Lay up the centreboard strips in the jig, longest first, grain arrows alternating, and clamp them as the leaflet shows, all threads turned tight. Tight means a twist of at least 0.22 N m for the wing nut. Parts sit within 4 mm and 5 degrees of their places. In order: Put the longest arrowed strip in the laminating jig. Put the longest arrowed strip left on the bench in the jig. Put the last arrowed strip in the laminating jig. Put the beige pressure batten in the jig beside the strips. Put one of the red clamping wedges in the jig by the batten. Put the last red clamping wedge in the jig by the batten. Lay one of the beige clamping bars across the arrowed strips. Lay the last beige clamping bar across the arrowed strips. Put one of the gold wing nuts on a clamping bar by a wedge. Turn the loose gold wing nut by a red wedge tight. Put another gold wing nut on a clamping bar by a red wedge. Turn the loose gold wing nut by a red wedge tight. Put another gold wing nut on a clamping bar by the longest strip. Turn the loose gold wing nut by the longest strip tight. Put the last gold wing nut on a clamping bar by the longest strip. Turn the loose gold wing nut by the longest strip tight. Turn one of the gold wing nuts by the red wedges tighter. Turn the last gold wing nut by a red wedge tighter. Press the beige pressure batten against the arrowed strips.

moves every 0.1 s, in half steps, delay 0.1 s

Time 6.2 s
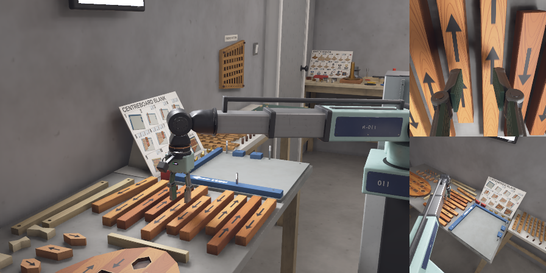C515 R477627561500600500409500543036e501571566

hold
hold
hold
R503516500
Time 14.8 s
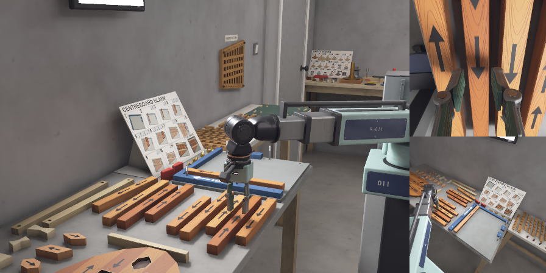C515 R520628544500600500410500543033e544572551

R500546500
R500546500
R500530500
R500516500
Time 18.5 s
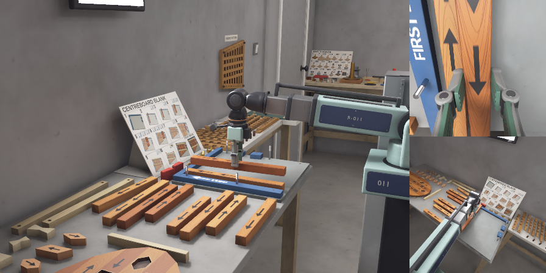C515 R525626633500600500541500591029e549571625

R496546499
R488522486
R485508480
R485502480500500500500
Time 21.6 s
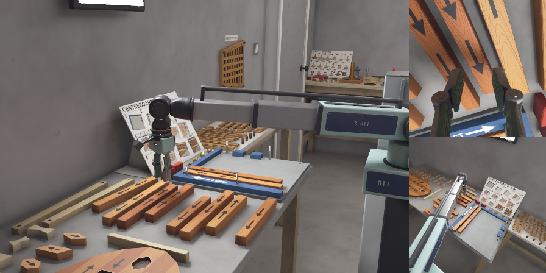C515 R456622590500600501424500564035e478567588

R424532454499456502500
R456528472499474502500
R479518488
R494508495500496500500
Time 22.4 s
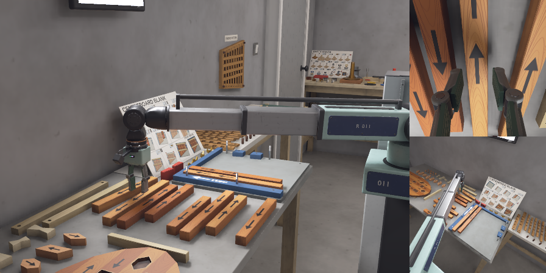C515 R443628582500600500410500543036e468571583

R500534500
R500546500
R500546500
R500530500
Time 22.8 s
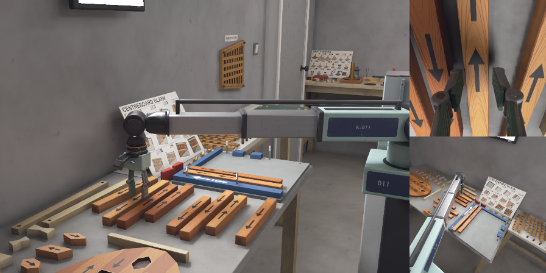C515 R443634582500600500410500543035e468577583

hold
hold
hold
R500500500500500500483
hold
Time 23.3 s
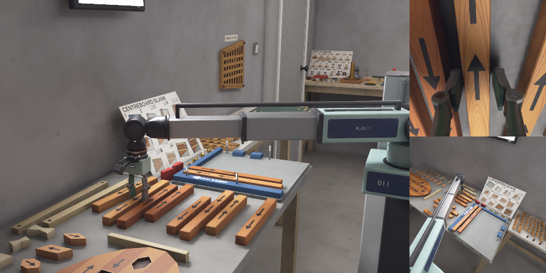C515 R443636582500600500410500543036e468579583

hold
hold
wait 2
R503478500
R506450502500502500500
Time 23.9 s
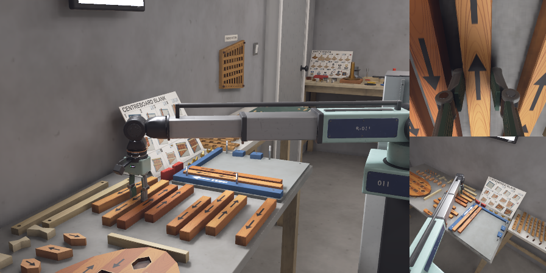C515 R443635582500600500410500543029e468578583

R520412513500510500500
R539388529500520500500
R568386550500536500500
R594400565500550500500
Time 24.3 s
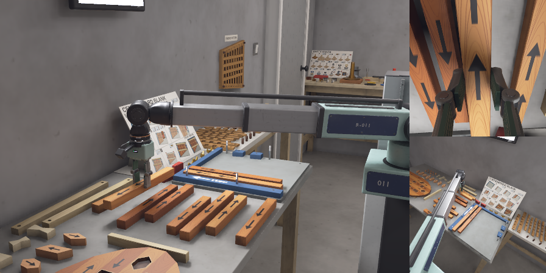C515 R449619586500600500415500552029e473564586

R614426579500560500500
R623446583500564500500
R626466589500566500500
R626480589500568500500
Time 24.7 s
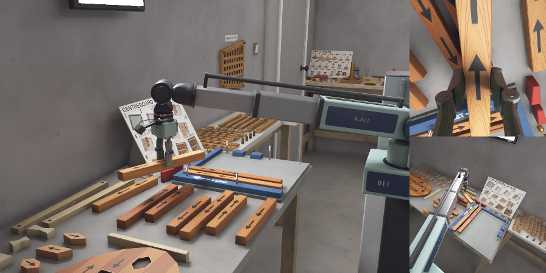C515 R468608600500600500439500579029e493555598

R626490589500568500500
R626496589500568500500
R626500589501568498500
R626506589500568497500
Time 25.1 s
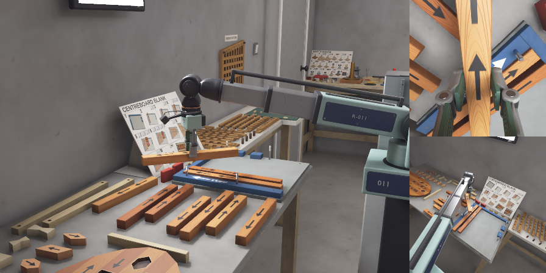C515 R490607615499600500475500597029e515554611

R626514589500568497500
R627522587500566500500
R626538586500566500500
R620556584501562498500
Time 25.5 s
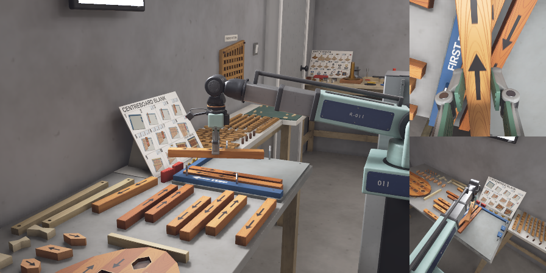C515 R511611630499600499515501599029e535558624

R602582572501554498500
R577600554501542498500
R548598533501526498500
R522580515
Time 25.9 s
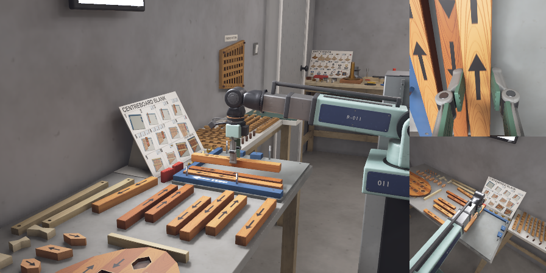C515 R526626641500600500541500591029e549571632

R501550498
R490524487
R485508480
R485502480
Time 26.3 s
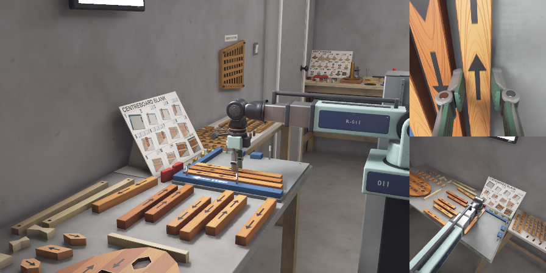C515 R525633640500600500543500591029e549576631

hold
hold
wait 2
R498502499499500502510
R498502499499500502506
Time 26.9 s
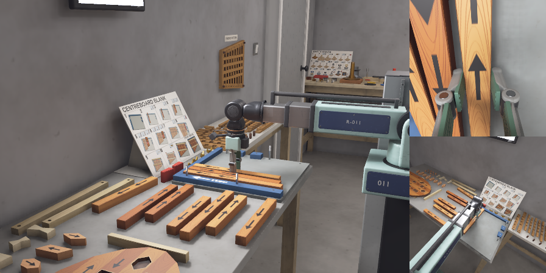C515 R524633638500600500543500590029e548576630

hold
hold
hold
hold
R500488500
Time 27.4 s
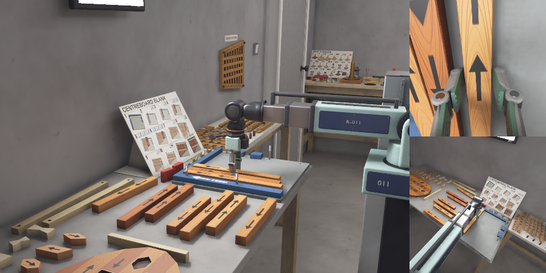C515 R524633638500600500543501590035e548576630

R502468501
R498442490500506500500
R493422471500518500500
R480424435501536498500
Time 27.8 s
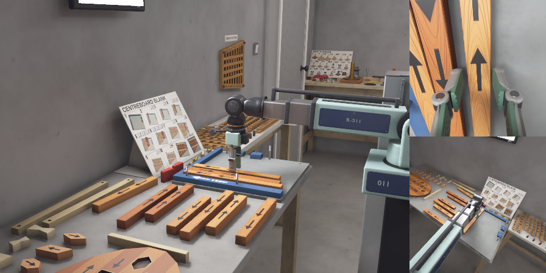C515 R524625636500600500546501589035e547570628

R469444398501556498500
R459470372500572500500
R456488360500580500500
R455496356499582502500
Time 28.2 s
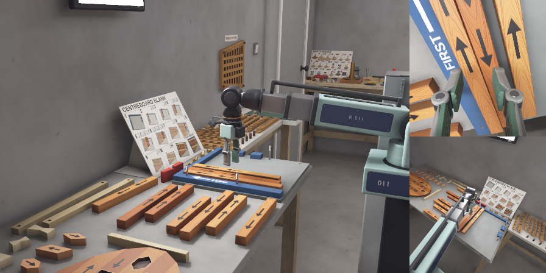C515 R518618617500600501575500566035e542564612

R456498354497584500500
R454502353497584500500
R454504353498584499500
R454508353500584500500
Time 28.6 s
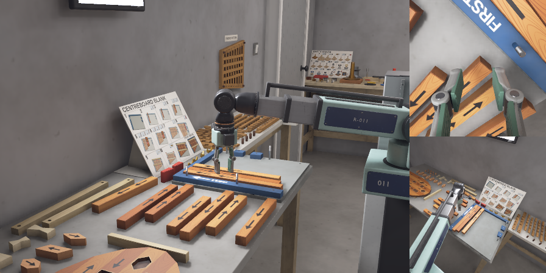C515 R510618592500600500597500523035e535564592

R456512354500584500500
R456520360499582502500
R459530369499576502500
R467540394499562502500
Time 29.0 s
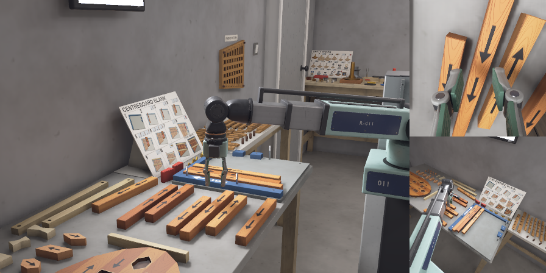C515 R503621568500600501597500476035e527566571

R478544428497542500500
R489538460497524500500
R495524483
hold
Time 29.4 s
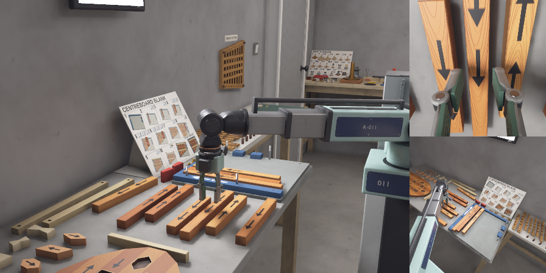C515 R500627559500600500590500457036e524571563

hold
hold
R500518500
R500534500
R500546500
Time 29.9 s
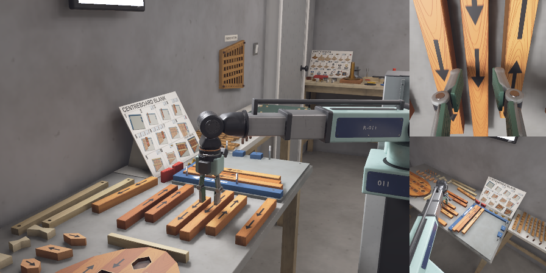C515 R500629559500600500590500457035e525574563

R500546500
R500532500
hold
hold
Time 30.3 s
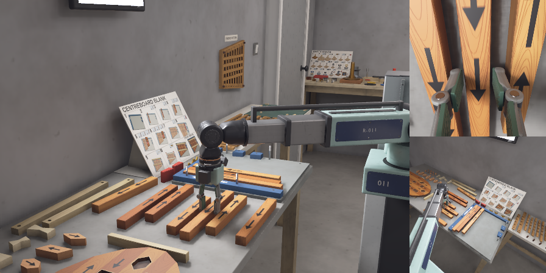C515 R500636559500600500590500457036e525579563

hold
hold
R500500500500500500483
hold
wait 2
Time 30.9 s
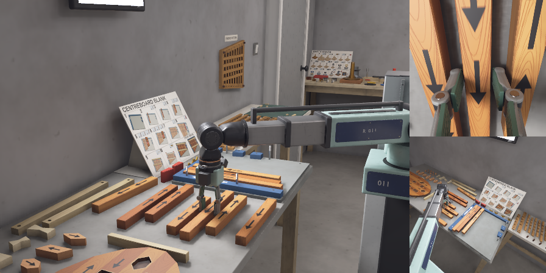C515 R500636559500600500590500457031e525579563

hold
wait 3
R500476500
R501450506500498500500
R507414523500490500500
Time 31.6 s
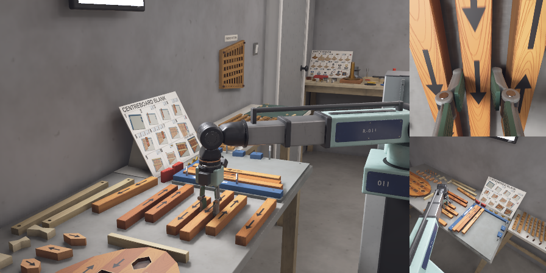C515 R500634559500600500590500457029e525576563

R515390545500478500500
R525388577500462500500
R534402602500448500500
R540428622502440501500
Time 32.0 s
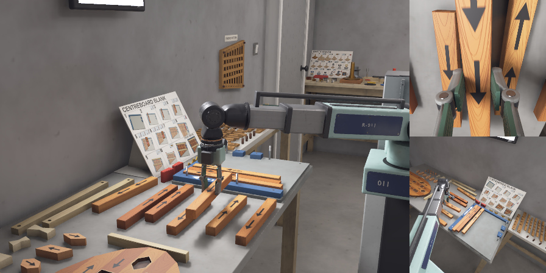C515 R503617567500600499596500471029e528561573

R542448629503436500500
R544466633503434500500
R544480633501432498500
R543490635500432500500
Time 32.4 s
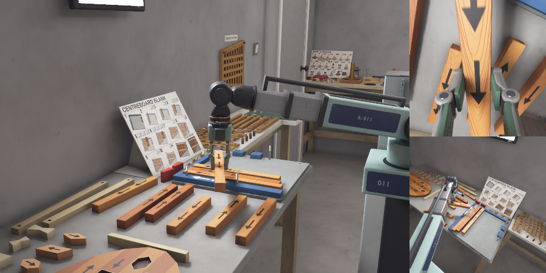C515 R510608589500600500600500509029e535555592

R543496635500434500500
R543500635503434500500
R543506635503434500500
R543514635503432500500
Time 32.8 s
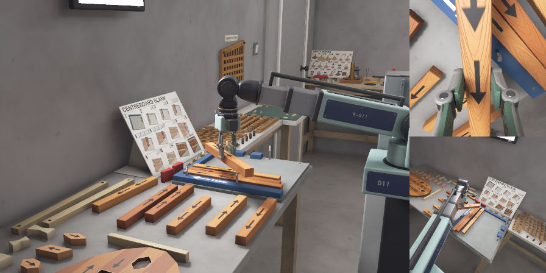C515 R517608612500600499589501546029e542555611

R543522635500432500500
R543538632500432500500
R541556628500436500500
R535582610503446500500
